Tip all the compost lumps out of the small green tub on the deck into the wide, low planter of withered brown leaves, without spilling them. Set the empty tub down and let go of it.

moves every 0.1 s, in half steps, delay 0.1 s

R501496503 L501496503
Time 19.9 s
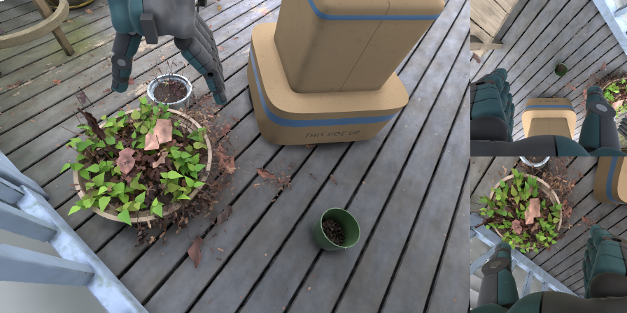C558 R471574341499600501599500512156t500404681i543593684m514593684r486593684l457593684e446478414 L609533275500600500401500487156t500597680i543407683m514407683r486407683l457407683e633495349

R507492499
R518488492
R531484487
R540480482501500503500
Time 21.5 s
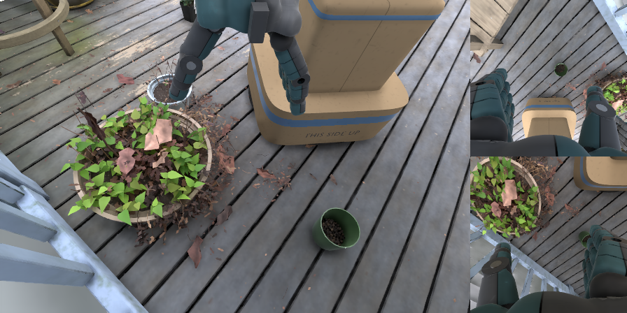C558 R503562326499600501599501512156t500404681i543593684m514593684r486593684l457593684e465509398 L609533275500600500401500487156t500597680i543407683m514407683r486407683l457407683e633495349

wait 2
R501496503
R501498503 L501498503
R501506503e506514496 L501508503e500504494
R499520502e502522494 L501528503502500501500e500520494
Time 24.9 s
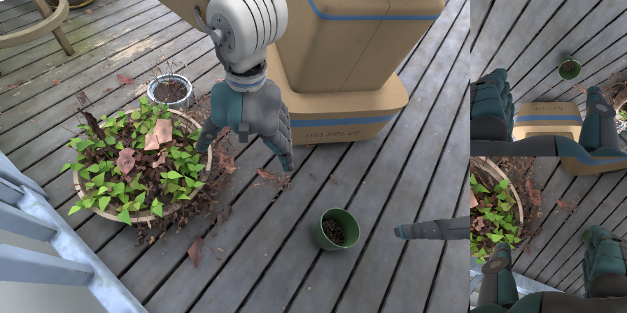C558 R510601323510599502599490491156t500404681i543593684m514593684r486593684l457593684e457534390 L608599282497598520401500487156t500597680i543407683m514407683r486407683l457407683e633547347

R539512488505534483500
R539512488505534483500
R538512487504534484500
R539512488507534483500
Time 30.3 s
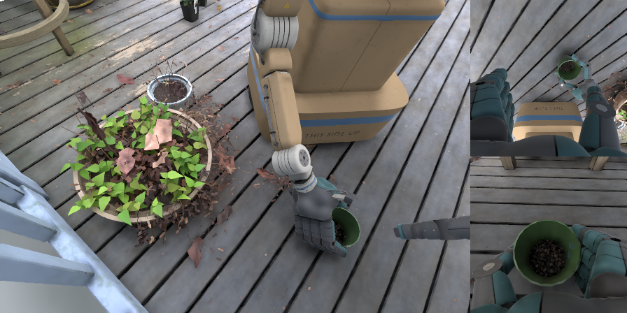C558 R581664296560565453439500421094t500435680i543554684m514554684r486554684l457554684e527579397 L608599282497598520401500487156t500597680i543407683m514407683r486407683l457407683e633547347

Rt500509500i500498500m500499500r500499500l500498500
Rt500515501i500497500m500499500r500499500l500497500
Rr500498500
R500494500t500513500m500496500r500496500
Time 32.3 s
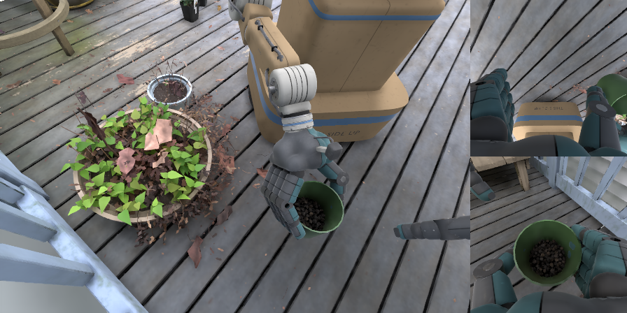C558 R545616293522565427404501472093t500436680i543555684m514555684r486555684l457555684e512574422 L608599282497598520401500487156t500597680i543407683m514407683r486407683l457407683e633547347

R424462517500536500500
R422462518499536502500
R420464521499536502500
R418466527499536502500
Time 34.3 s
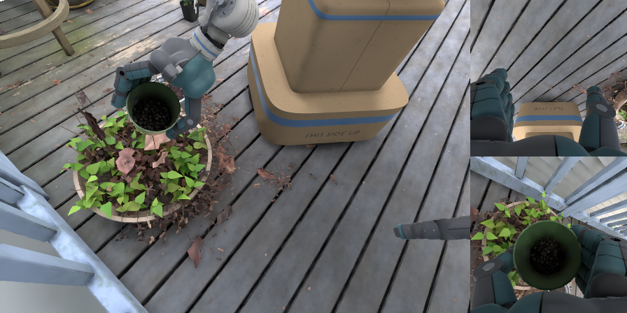C558 R455598344434572479427446542093t500436680i543555684m514555684r486555684l457555684e454525421 L608599282497598520401500487156t500597680i543407683m514407683r486407683l457407683e633547347

R458500545518502509500
R472500532514502508500
R484498517
hold
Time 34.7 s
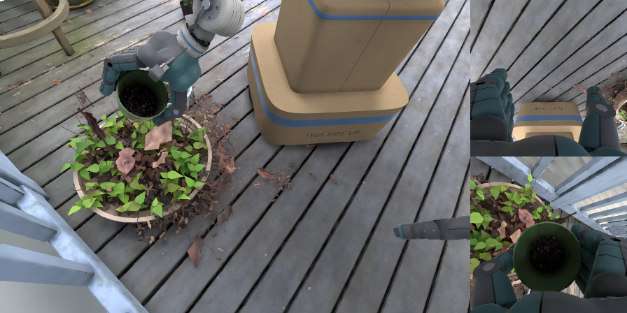C558 R447599353430570488431437537092t500436680i543555684m514555684r486555684l457555684e450516421 L608599282497598520401500487156t500597680i543407683m514407683r486407683l457407683e633547347

hold
R499494502
hold
hold
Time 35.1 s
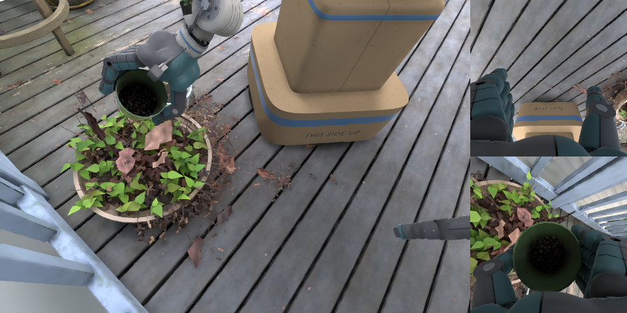C558 R447599353430570488431437537093t500436680i543555684m514555684r486555684l457555684e450516421 L608599282497598520401500487156t500597680i543407683m514407683r486407683l457407683e633547347

hold
hold
hold
hold
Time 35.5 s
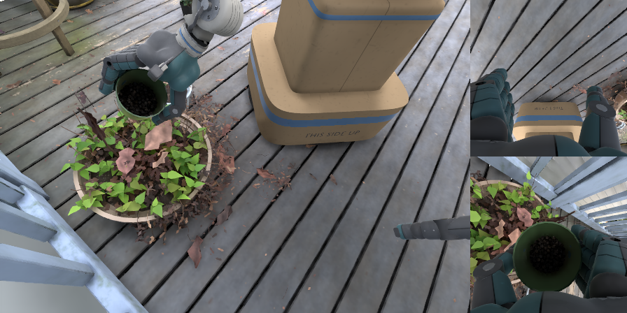C558 R447599353430570488431437537093t500436680i543555684m514555684r486555684l457555684e450516421 L608599282497598520401500487156t500597680i543407683m514407683r486407683l457407683e633547347

hold
R490500503509500506500
R480502507515500510500
R464504514523502514500
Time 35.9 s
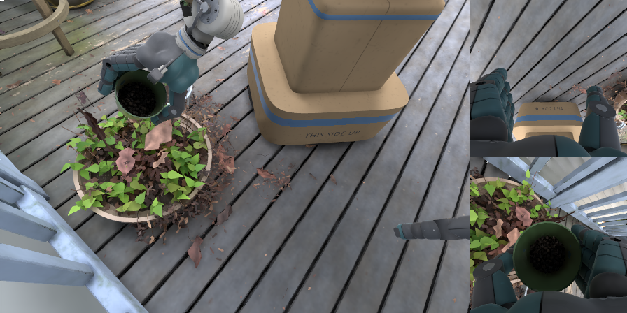C558 R446599353428569491433434534092t500436680i543555684m514555684r486555684l457555684e451518421 L608599282497598520401500487156t500597680i543407683m514407683r486407683l457407683e633547347

R451504519528502516500
R444504520533504515500
R444502520531504515500
R445500519531502515500
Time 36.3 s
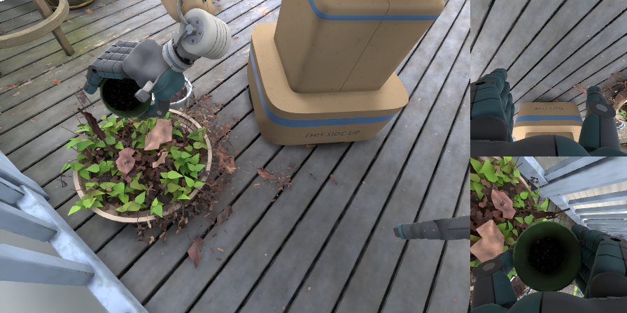C558 R435601357421561507441422520093t500436680i543555684m514555684r486555684l457555684e453524420 L608599282497598520401500487156t500597680i543407683m514407683r486407683l457407683e633547347

R449498518530502517500
R463496511527498518500
R480496502525496519500
R492496499519496516500
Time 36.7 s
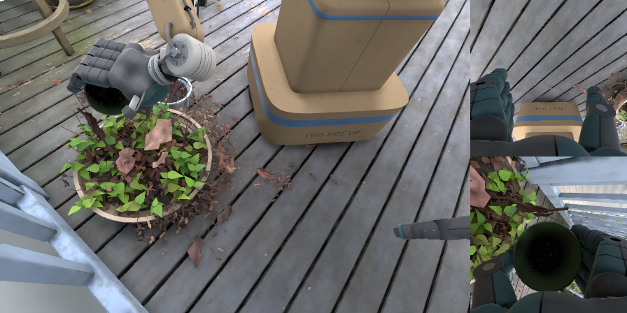C558 R425601361415549519451413501092t500436680i543555684m514555684r486555684l457555684e457532419 L608599282497598520401500487156t500597680i543407683m514407683r486407683l457407683e633547347

R497496497513496512500
R496494498506496507500
hold
Rt500512500i500494499m500494499r500494499l500494499
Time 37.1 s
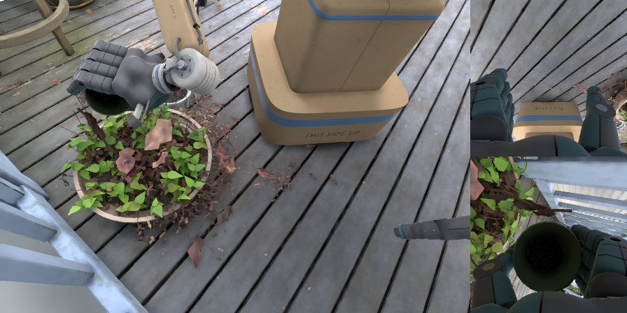C558 R425601361412541522456411492093t500436680i543555684m514555684r486555684l457555684e462541419 L608599282497598520401500487156t500597680i543407683m514407683r486407683l457407683e633547347

hold
hold
hold
hold
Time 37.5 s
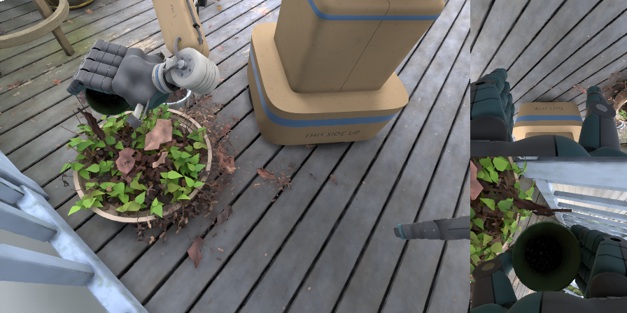C558 R424601361412541522456410492092t500435680i543553683m514553683r486554683l457553683e462540419 L608599282497598520401500487156t500597680i543407683m514407683r486407683l457407683e633547347

hold
hold
hold
hold
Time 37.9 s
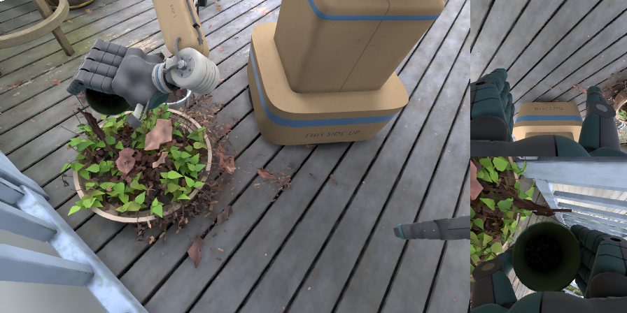C558 R424601361412541522456410492092t500435680i543553683m514553683r486553683l457553683e462540419 L608599282497598520401500487156t500597680i543407683m514407683r486407683l457407683e633547347

hold
hold
hold
hold
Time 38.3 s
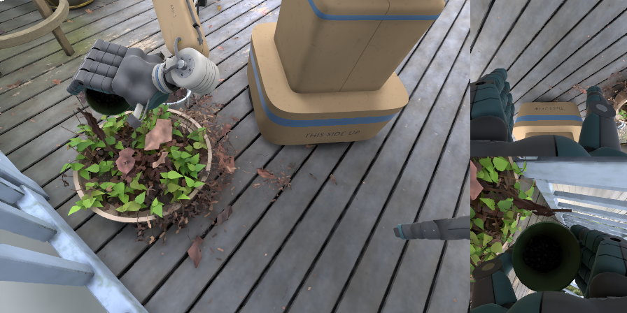C558 R424601361412541522456410492092t500435680i543553683m514553683r486553683l457553683e462540419 L608599282497598520401500487156t500597680i543407683m514407683r486407683l457407683e633547347

hold
hold
hold
R506486500
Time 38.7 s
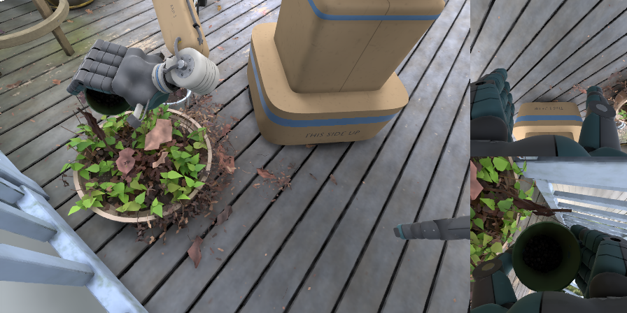C558 R424601361412541522456410492092t500435680i543553683m514553683r486553683l457553683e462540419 L608599282497598520401500487156t500597680i543407683m514407683r486407683l457407683e633547347

R511476505
R510466508
R504462506499500502500
R502464501
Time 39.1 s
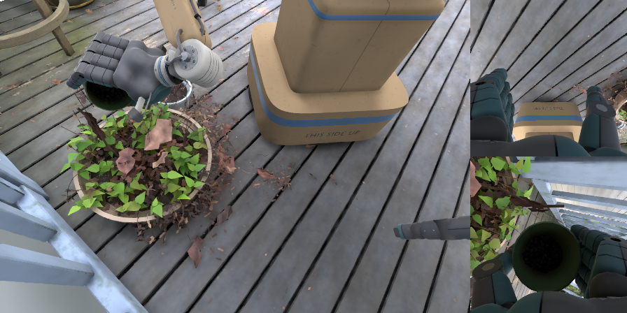C558 R426597362411541521457410492092t500435680i543554683m514554683r486554683l457553683e460538420 L608599282497598520401500487156t500597680i543407683m514407683r486407683l457407683e633547347

R502470501
R501482503
R499490502
hold
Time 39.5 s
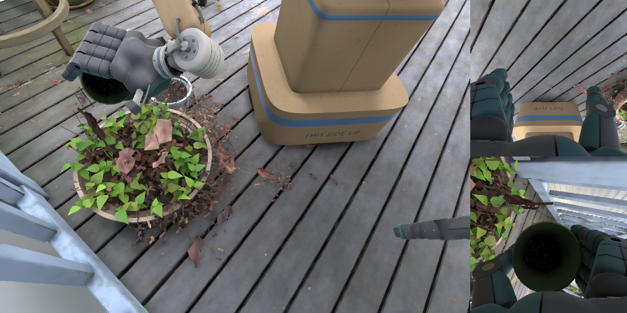C558 R426592362411541521457410493092t500435680i543554683m514554683r486554683l457553683e457532418 L608599282497598520401500487156t500597680i543407683m514407683r486407683l457407683e633547347

hold
hold
hold
R500506500502500501500
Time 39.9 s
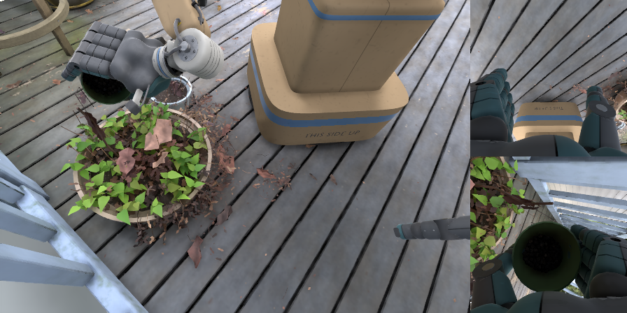C558 R426592362411541521457410493092t500435680i543554683m514554683r486554683l457553683e457532418 L608599282497598520401500487156t500597680i543407683m514407683r486407683l457407683e633547347

R500520500504498502500
R502528501506496500500
R502528501506496500500
R502522501506494500500
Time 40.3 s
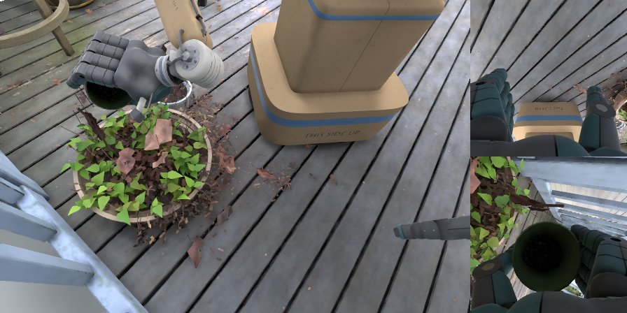C558 R426598361411540521457410489092t500435680i543554683m514554683r486554683l457554683e461538420 L608599282497598520401500487156t500597680i543407683m514407683r486407683l457407683e633547347

R502514501508494501500
R503504497509496504500
R504498495511496509500
R505494493513496510500
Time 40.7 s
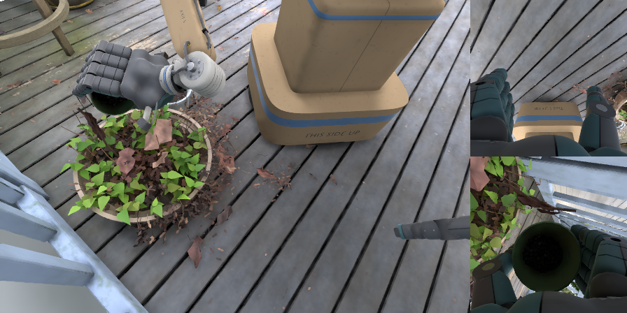C558 R427601361409536521460410481092t500435680i543554683m514554683r486554683l457554683e466545421 L608599282497598520401500487156t500597680i543407683m514407683r486407683l457407683e633547347

R505494493515496510500
R504492491515496510500
R503494493515496510500
R503492493514496512500
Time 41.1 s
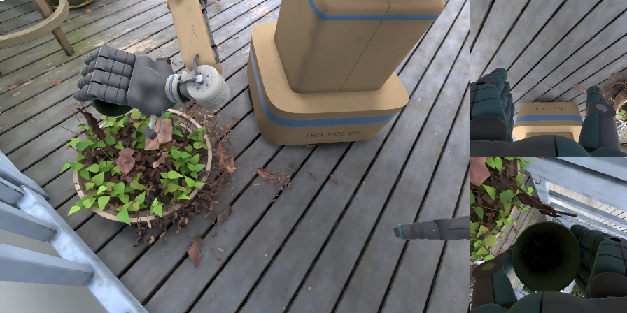C558 R427601359406527522467411469092t500435680i543554683m514554683r486554683l457554683e472552420 L608599282497598520401500487156t500597680i543407683m514407683r486407683l457407683e633547347

R504492495514496512500
R504492495513496512500
R503494497515496510500
R502492496515496510500
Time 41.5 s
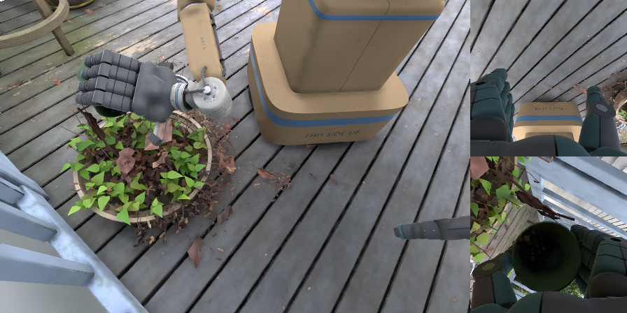C558 R428600358404516522476412459092t500435680i543554683m514554683r486554683l457554683e478557419 L608599282497598520401500487156t500597680i543407683m514407683r486407683l457407683e633547347

R502492494514496512500
R502490494514496512500
R503490497513496512500
R503490497511496511500
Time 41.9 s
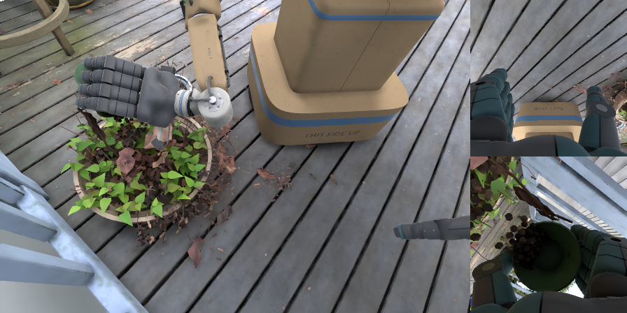C558 R428599356402505520485416448092t500435680i543554683m514554683r486554683l457554683e483561418 L608599282497598520401500487156t500597680i543407683m514407683r486407683l457407683e633547347

R503492497510498508500
R503494499507498505500
hold
hold
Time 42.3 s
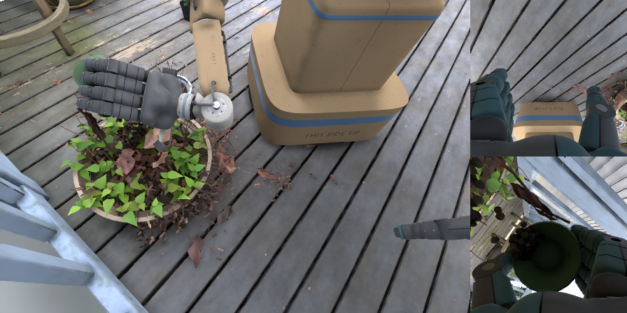C558 R429598356402499518490419443092t500435680i543554683m514554683r486554683l457554683e485563418 L608599282497598520401500487156t500597680i543407683m514407683r486407683l457407683e633547347

hold
hold
hold
hold
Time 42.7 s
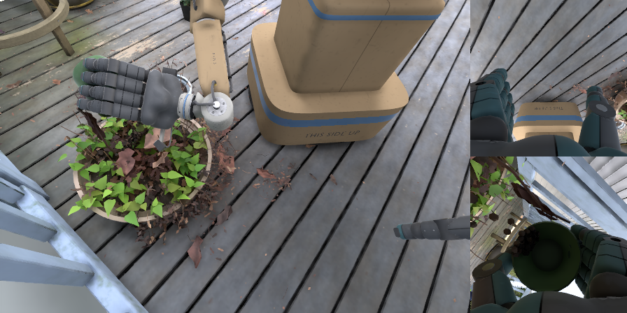C558 R429598356402499518490419443092t500435680i543554683m514554683r486554683l457554683e485563418 L608599282497598520401500487156t500597680i543407683m514407683r486407683l457407683e633547347

hold
hold
hold
hold
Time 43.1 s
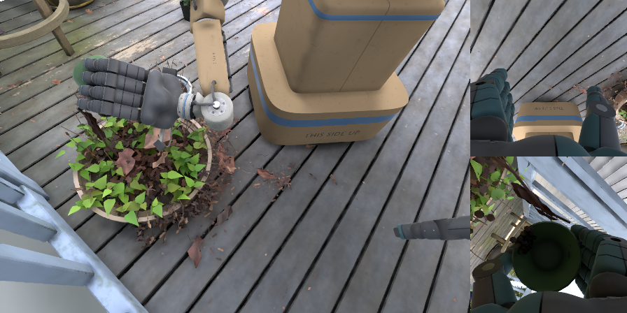C558 R429598356402499518490419443092t500435680i543554683m514554683r486554683l457554683e485563418 L608599282497598520401500487156t500597680i543407683m514407683r486407683l457407683e633547347

hold
hold
hold
hold
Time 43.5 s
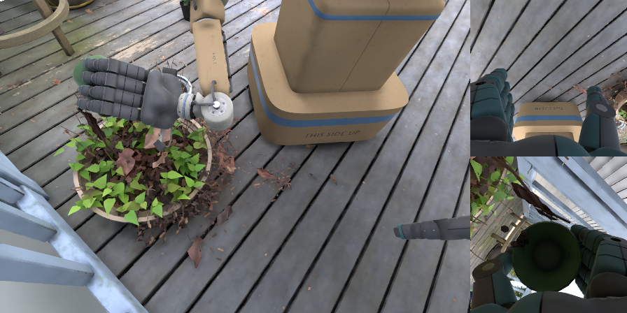C558 R429598356402499518490419443092t500435680i543554683m514554683r486554683l457554683e485563418 L608599282497598520401500487156t500597680i543407683m514407683r486407683l457407683e633547347

hold
hold
hold
hold
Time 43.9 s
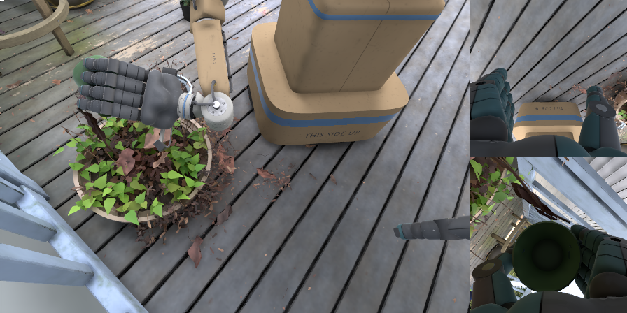C558 R429598356402499518490419443092t500435680i543554683m514554683r486554683l457554683e485563418 L608599282497598520401500487156t500597680i543407683m514407683r486407683l457407683e633547347

hold
hold
hold
hold
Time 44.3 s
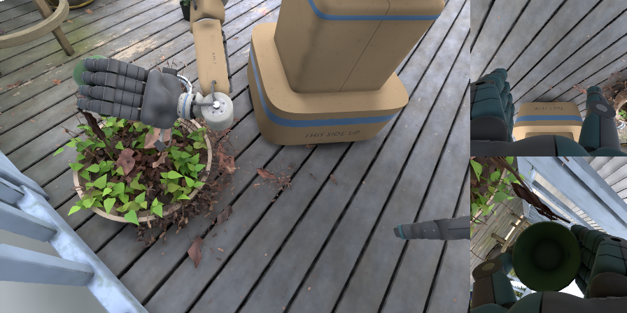C558 R429598356402499518490419443092t500435680i543554683m514554683r486554683l457554683e485563418 L608599282497598520401500487156t500597680i543407683m514407683r486407683l457407683e633547347

hold
hold
hold
hold
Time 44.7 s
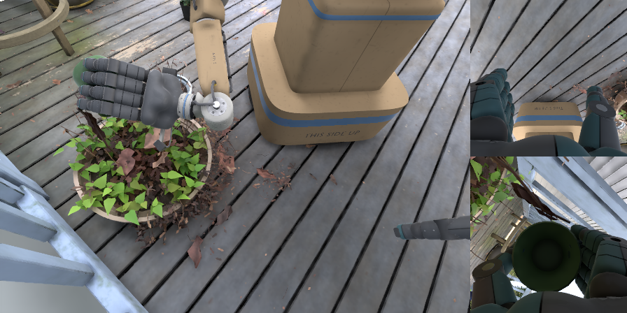C558 R429598356402499518490419443092t500435680i543554683m514554683r486554683l457554683e485563418 L608599282497598520401500487156t500597680i543407683m514407683r486407683l457407683e633547347

hold
hold
hold
hold
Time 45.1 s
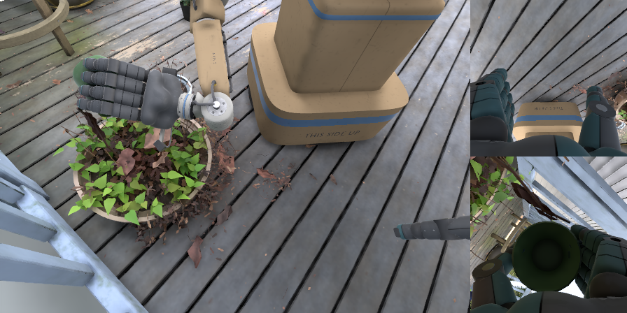C558 R429598356402499518490419443092t500435680i543554683m514554683r486554683l457554683e485563418 L608599282497598520401500487156t500597680i543407683m514407683r486407683l457407683e633547347

hold
hold
hold
hold
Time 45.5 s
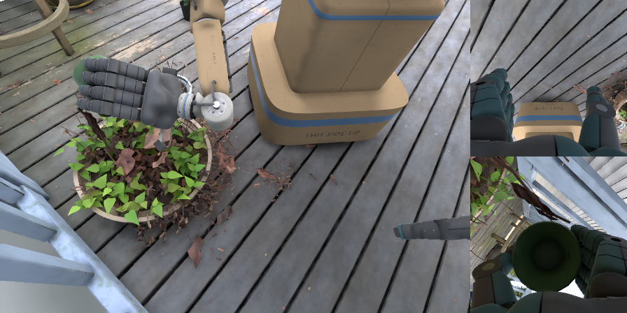C558 R429598356402499518490419443092t500435680i543554683m514554683r486554683l457554683e485563418 L608599282497598520401500487156t500597680i543407683m514407683r486407683l457407683e633547347

hold
hold
hold
hold
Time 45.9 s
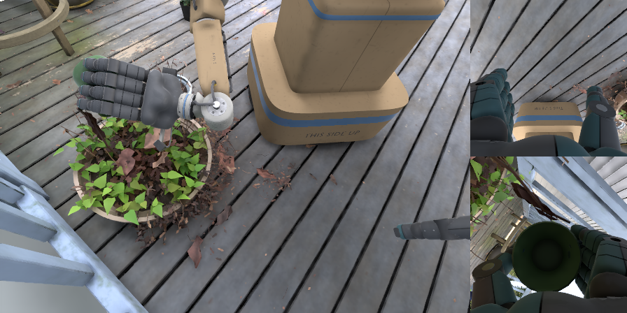C558 R429598356402499518490419443092t500435680i543554683m514554683r486554683l457554683e485563418 L608599282497598520401500487156t500597680i543407683m514407683r486407683l457407683e633547347

hold
hold
hold
hold
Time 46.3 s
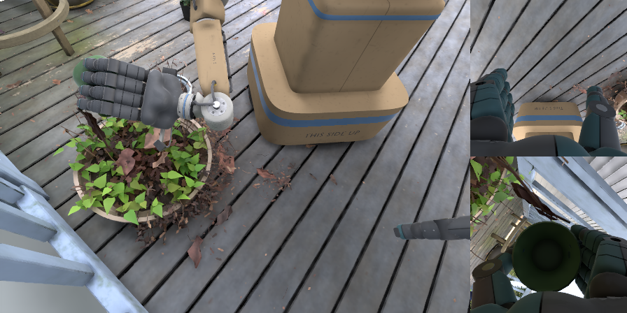C558 R429598356402499518490419443092t500435680i543554683m514554683r486554683l457554683e485563418 L608599282497598520401500487156t500597680i543407683m514407683r486407683l457407683e633547347

hold
hold
hold
hold
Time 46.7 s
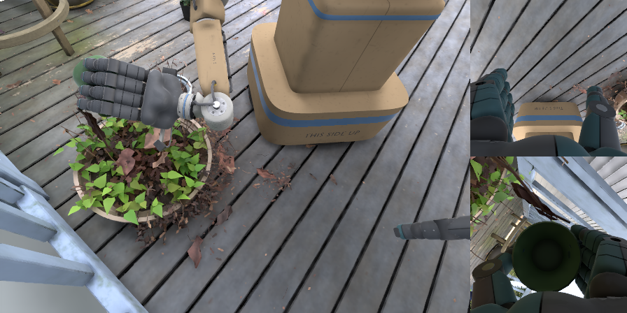C558 R429598356402499518490419443092t500435680i543554683m514554683r486554683l457554683e485563418 L608599282497598520401500487156t500597680i543407683m514407683r486407683l457407683e633547347

hold
hold
hold
hold
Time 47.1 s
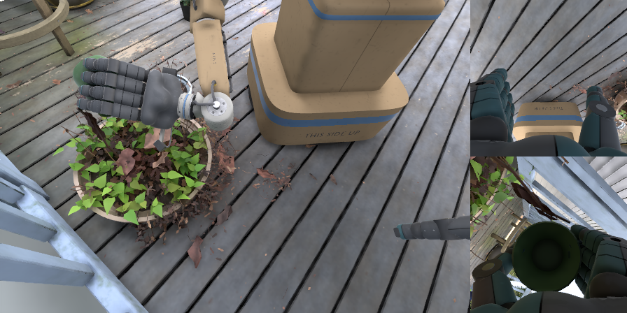C558 R429598356402499518490419443092t500435680i543554683m514554683r486554683l457554683e485563418 L608599282497598520401500487156t500597680i543407683m514407683r486407683l457407683e633547347

hold
hold
hold
hold
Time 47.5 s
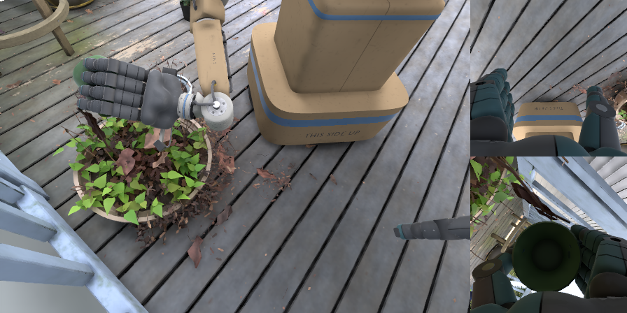C558 R429598356402499518490419443092t500435680i543554683m514554683r486554683l457554683e485563418 L608599282497598520401500487156t500597680i543407683m514407683r486407683l457407683e633547347

hold
hold
hold
hold
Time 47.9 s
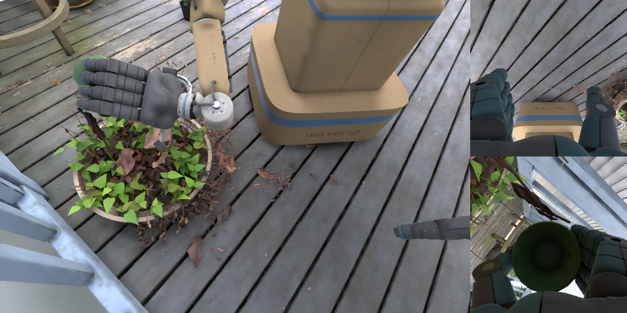C558 R429598356402499518490419443092t500435680i543554683m514554683r486554683l457554683e485563418 L608599282497598520401500487156t500597680i543407683m514407683r486407683l457407683e633547347

hold
hold
hold
hold
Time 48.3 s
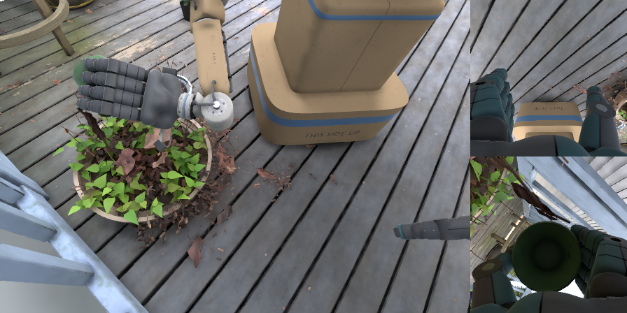C558 R429598356402499518490419443092t500435680i543554683m514554683r486554683l457554683e485563418 L608599282497598520401500487156t500597680i543407683m514407683r486407683l457407683e633547347

hold
hold
hold
hold
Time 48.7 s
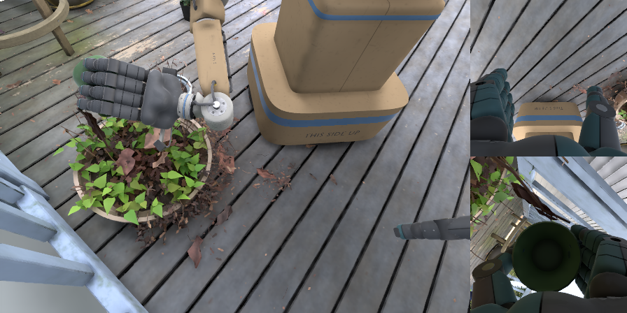C558 R429598356402499518490419443092t500435680i543554683m514554683r486554683l457554683e485563418 L608599282497598520401500487156t500597680i543407683m514407683r486407683l457407683e633547347

hold
hold
hold
hold
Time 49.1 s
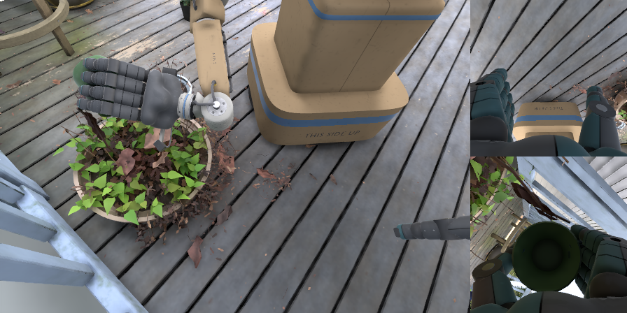C558 R429598356402499518490419443092t500435680i543554683m514554683r486554683l457554683e485563418 L608599282497598520401500487156t500597680i543407683m514407683r486407683l457407683e633547347

hold
hold
hold
hold
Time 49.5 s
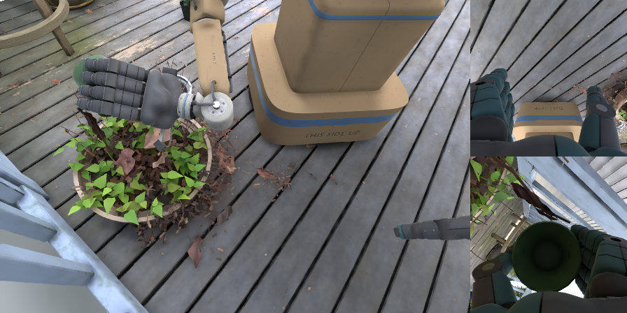C558 R429598356402499518490419443092t500435680i543554683m514554683r486554683l457554683e485563418 L608599282497598520401500487156t500597680i543407683m514407683r486407683l457407683e633547347

hold
hold
hold
hold
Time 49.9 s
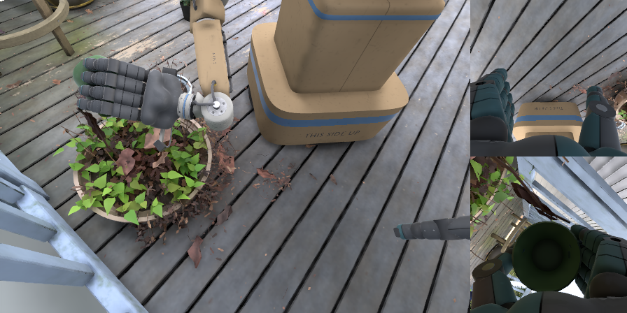C558 R429598356402499518490419443092t500435680i543554683m514554683r486554683l457554683e485563418 L608599282497598520401500487156t500597680i543407683m514407683r486407683l457407683e633547347

hold
hold
hold
hold
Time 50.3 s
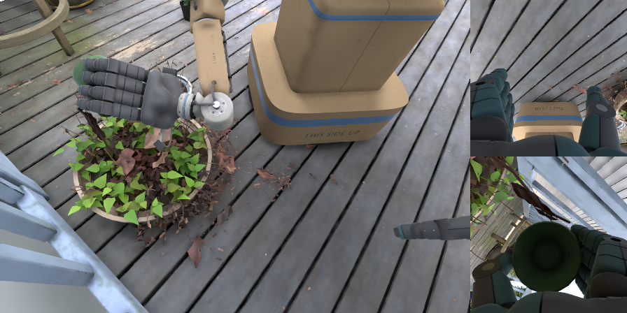C558 R429598356402499518490419443092t500435680i543554683m514554683r486554683l457554683e485563418 L608599282497598520401500487156t500597680i543407683m514407683r486407683l457407683e633547347

hold
hold
hold
hold
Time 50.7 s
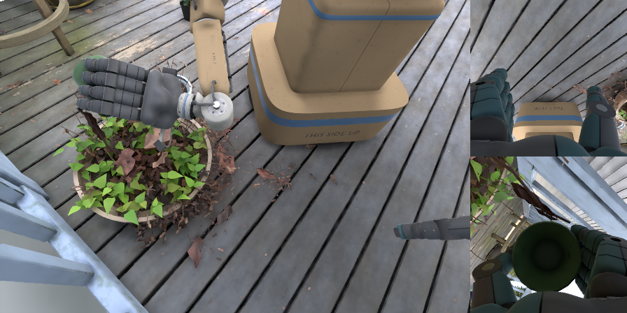C558 R429598356402499518490419443092t500435680i543554683m514554683r486554683l457554683e485563418 L608599282497598520401500487156t500597680i543407683m514407683r486407683l457407683e633547347

hold
hold
hold
hold
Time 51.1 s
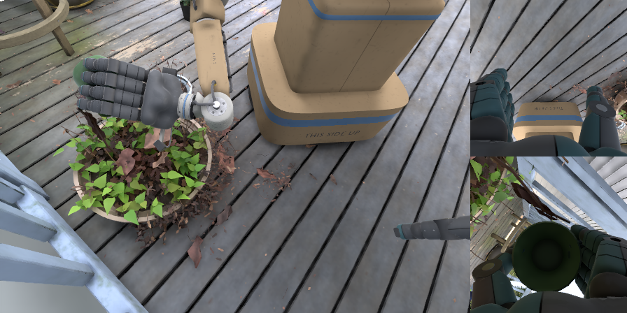C558 R429598356402499518490419443092t500435680i543554683m514554683r486554683l457554683e485563418 L608599282497598520401500487156t500597680i543407683m514407683r486407683l457407683e633547347

hold
hold
hold
hold
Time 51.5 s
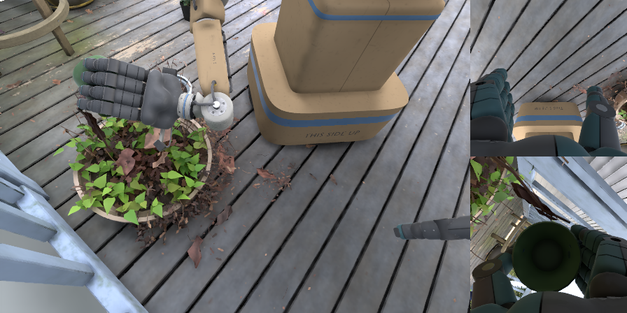C558 R429598356402499518490419443092t500435680i543554683m514554683r486554683l457554683e485563418 L608599282497598520401500487156t500597680i543407683m514407683r486407683l457407683e633547347

hold
hold
R515488491497500497500
R532478479491498494500
